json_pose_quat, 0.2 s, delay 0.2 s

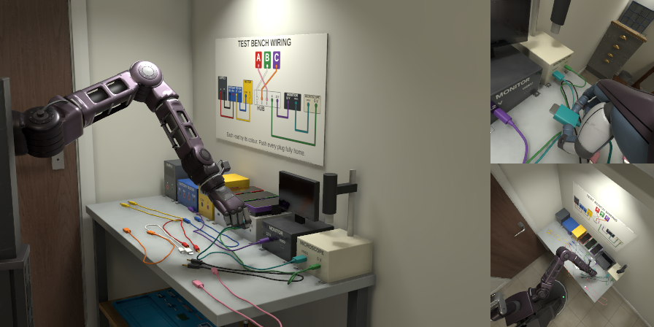R 46 -624 93, 14 -26 -96, -90 -43 -1, 8, tips 15 24 91, 15 52 92, 5 38 52, -9 36 47, -18 35 43. Base. Camera -1281 -289 523, 95 -25 -19, -25 -97 0
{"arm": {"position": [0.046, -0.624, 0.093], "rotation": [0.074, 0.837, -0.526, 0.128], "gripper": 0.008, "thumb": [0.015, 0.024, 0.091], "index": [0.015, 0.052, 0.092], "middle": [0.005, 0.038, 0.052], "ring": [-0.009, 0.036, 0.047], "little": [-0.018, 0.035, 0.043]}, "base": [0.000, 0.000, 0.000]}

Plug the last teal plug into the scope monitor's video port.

{"arm": {"position": [0.022, -0.664, 0.041], "rotation": [0.087, 0.786, -0.600, 0.120], "gripper": 0.000, "thumb": [0.016, 0.036, 0.085], "index": [0.017, 0.039, 0.085], "ring": [-0.009, 0.035, 0.046], "little": [-0.018, 0.034, 0.043]}}
